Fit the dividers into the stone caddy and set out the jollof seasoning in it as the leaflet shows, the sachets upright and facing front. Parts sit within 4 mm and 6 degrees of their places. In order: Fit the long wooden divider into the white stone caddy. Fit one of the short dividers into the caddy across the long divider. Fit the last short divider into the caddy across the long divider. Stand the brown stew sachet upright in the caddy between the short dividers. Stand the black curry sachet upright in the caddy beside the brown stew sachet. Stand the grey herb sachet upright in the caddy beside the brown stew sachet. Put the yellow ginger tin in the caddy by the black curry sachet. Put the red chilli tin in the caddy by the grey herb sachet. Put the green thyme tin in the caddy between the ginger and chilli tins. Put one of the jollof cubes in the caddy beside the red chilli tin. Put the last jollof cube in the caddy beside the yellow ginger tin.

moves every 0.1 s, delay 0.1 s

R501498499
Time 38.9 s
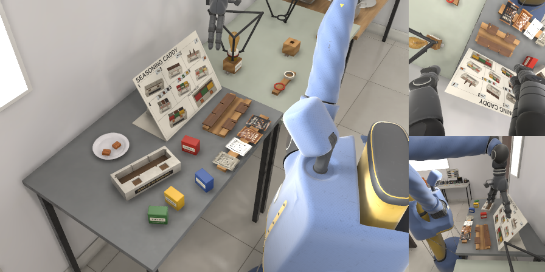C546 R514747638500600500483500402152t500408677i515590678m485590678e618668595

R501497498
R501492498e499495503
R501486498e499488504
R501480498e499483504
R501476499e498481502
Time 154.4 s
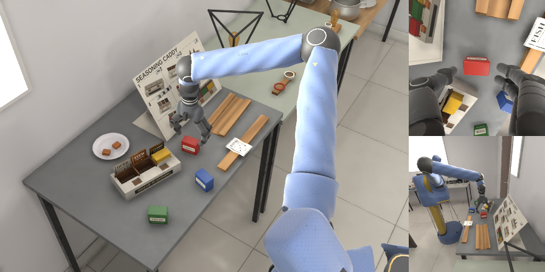C546 R488810553500600500591500459082t500447677i515552678m485551678e586685522

R501510499t500504500m500497500
R502505499t500503500i500498500m500498500
Rt500505500i500496500m500496500
R501499498t500500499i500499500m500499500
Rt500504500i500496500m500496500
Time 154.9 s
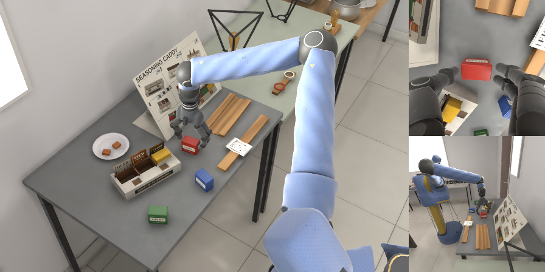C546 R488815553500600500591500459076t500450677i515549678m485549678e586687523

Rt500505500i500495500m500495500
hold
Rt500505500i500495500m500495500
Rt500505500i500495500m500495500
Rt500501500i500499500m500499500
Rt500505499i500496499m500496499
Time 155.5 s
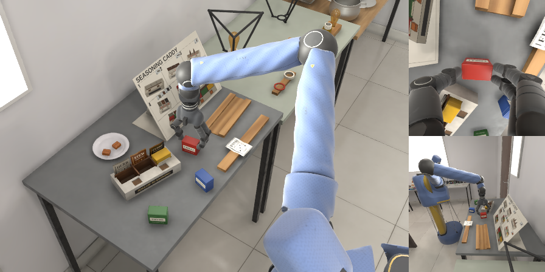C546 R488816552500600500591500459063t500457677i515542678m485542678e586688523

Rt500511498i500492499m500492499
Rt500515497i500489498m500489498
hold
Rt500515497i500488498m500488498
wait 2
R500484498500502500500
R499470496500507500500
R493461487500519500500
R485458478500530500500e492481492
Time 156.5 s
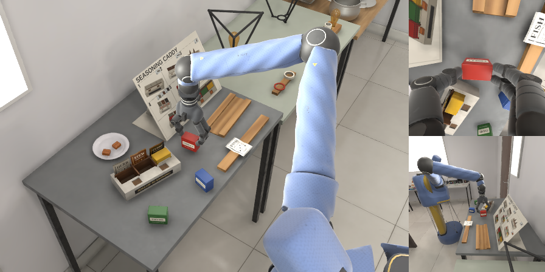C546 R486805550500600500584500446062t500458676i515542678m485542678e587684521

R479465468500535500500e485481493
R474474461500536500500e484494499
R473482459499536500500e483503504
R473485457499536500500
R470490458499536500500
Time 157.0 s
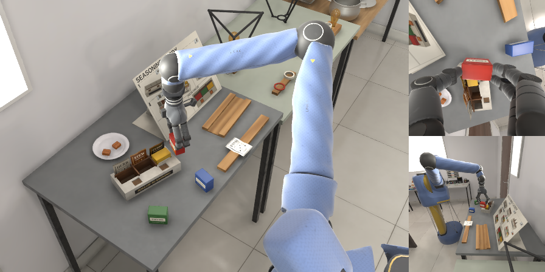C546 R472792530500600501530501405062t500458676i515542678m485542678e578678520

R465495461499536500500
R461500467499536501500e457484492
R458505474500535501500e452474484
R456507478500534501500e451488490
R456509483499534501500e455503498
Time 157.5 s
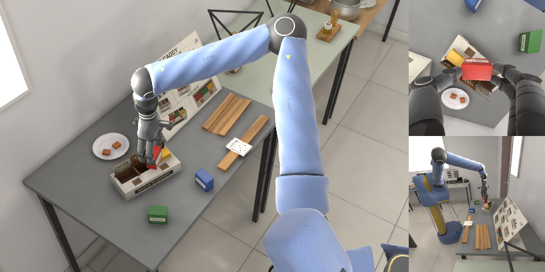C546 R453793514501600501468502405062t500458676i515542678m485542678e559670516

R459510488499532502500
R463510489500528502500
R470508490500522502500
R479504493500515501500
R488501496500509501500
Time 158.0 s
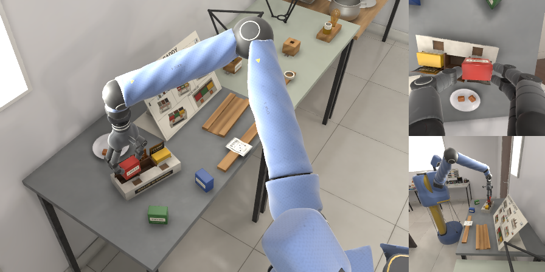C546 R432799507501600500425501434062t500458676i515542678m485542678e536671513

R495499498500504501500
R500499499500501501500
hold
hold
hold
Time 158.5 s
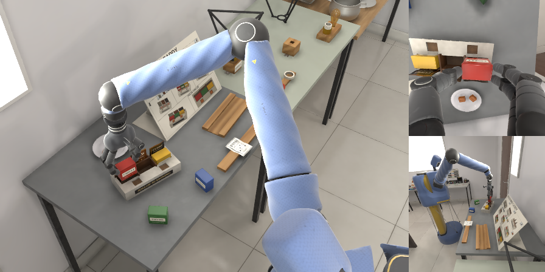C546 R430799507500600500421500438062t500458676i515542678m485542678e533672513

hold
R501498499
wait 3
R500500501500499500500
R499503503499498501500
R500506502
R501508501500499500500
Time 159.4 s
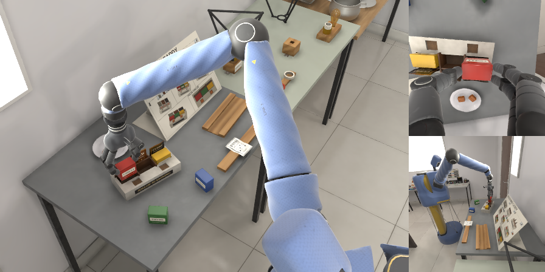C546 R430801508500600499422499437062t500458676i515542678m485542678e533673513

R500509499
R500511498
R501515498
R501517499
R501513499
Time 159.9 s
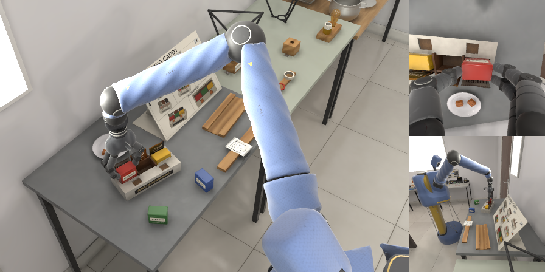C546 R429809508500600499423500437062t500458676i515542678m485542678e530677515

R501509499
hold
R501499498
hold
hold
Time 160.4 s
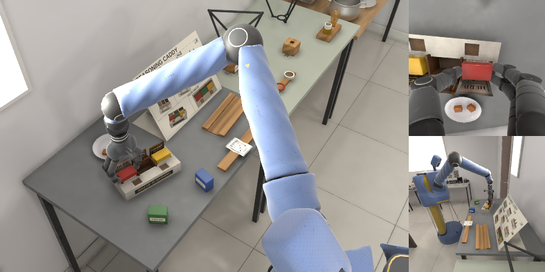C546 R430813508500600499423500437062t500458676i515542678m485542678e530678515

Rt500511498i500491499m500491499
Rt500504500i500497500m500497500
Rt500499500i500501500m500501500
Rt500498500i500502500m500502500
Rt500497500i500503500m500503500
Rt500497500i500504500m500504500
Rt500497500i500503500m500503500
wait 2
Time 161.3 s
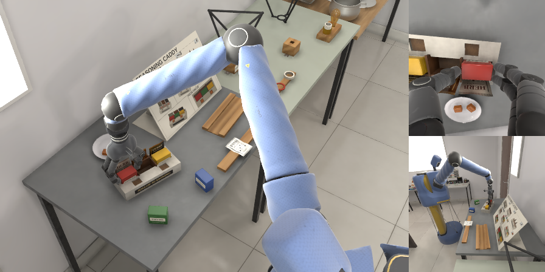C546 R430813508500600499423500437072t500452677i515547678m485547678e530678515

Rt500499500
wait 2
R501488499
R502477497500501500500t500496500i500504500m500504500
R509475487500506500500t500495500i500505500m500505500
R518479477500512500500
R526486467500517500500
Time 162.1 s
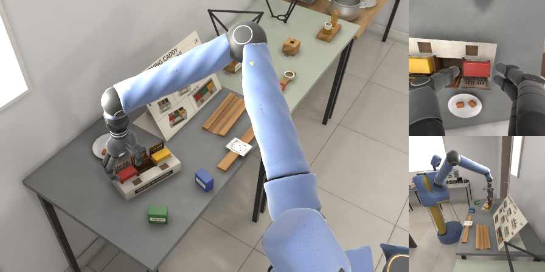C546 R431806506500600499420499440078t500449677i515549678m485550678e534675515

R531494460500521499500
R533499458500522499500
R532501457500521499500
R532504458500521499500
R530505461499520499500
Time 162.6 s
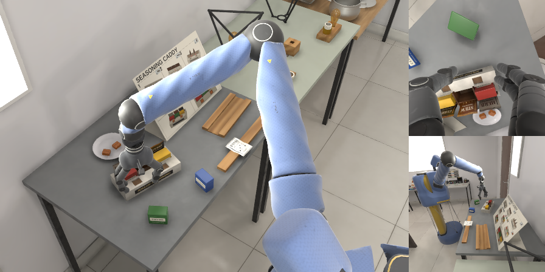C546 R447803486499600501403499474082t500447677i515551678m485551678e545677518

R526504467499516500500
R520503473499513500500
R514502481499509499500
R509501488499505499500
R505499494499503499500
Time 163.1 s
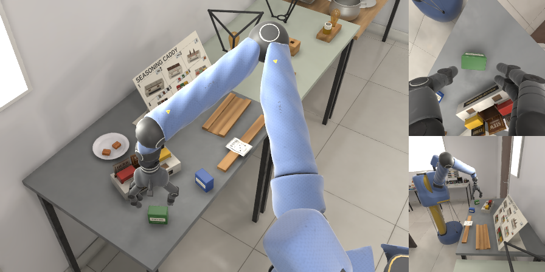C546 R460805470499600501400499503082t500447677i515551678m485551678e548679520

hold
hold
hold
hold
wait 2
R500504499
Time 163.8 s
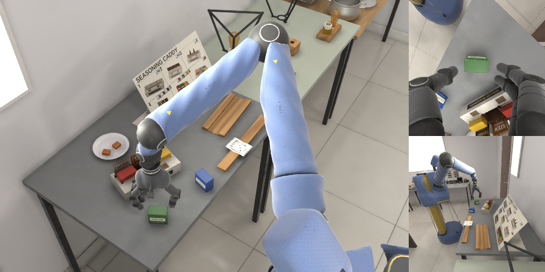C546 R461806469500600500400500505082t500447677i515551678m485551678e548679520

R500509499
R501512499
R501512499
R501512499
R501512499t500501500
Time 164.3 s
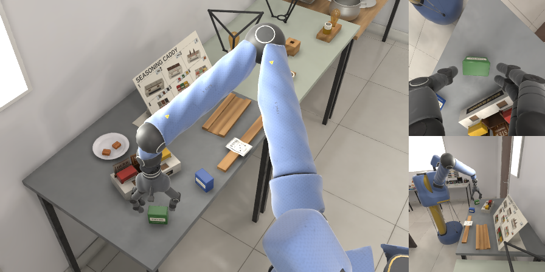C546 R461811469500600500400500505082t500447677i515551678m485551678e546681520

R501509498t500504500i500497500m500497500
R501504498t500502500i500498500m500498500
R501501499t500505500i500495500m500496500
Rt500501500i500499500m500499500
Rt500499500
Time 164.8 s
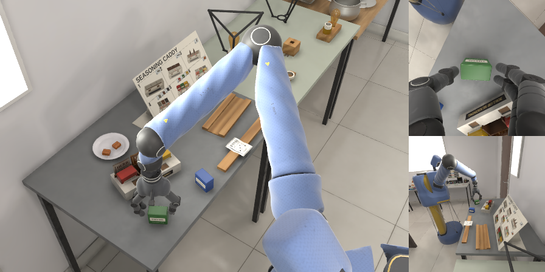C546 R461816469500600500400500505077t500450677i515549678m485549678e544682521

Rt500504500i500496500m500496500
Rt500505500i500495500m500495500
Ri500495500m500495500
Rt500505500i500495500m500495500
Rt500505500i500495500m500495500
Rt500500499i500499500m500495500
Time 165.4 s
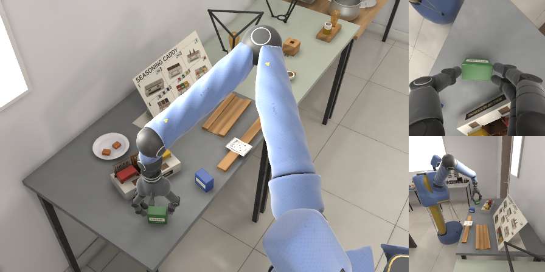C546 R461816469500600500400500505065t500455676i515543678m485542678e544683521

Rt500503500i500498500m500498500
Rt500509499i500494499m500494499
Rt500515497i500490498m500491498
Rt500515497i500489498m500490498
Rt500515497i500488498m500488498
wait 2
R501487500500499500500
R499475504500498500500e514498501
R495467517500492501500e520498501
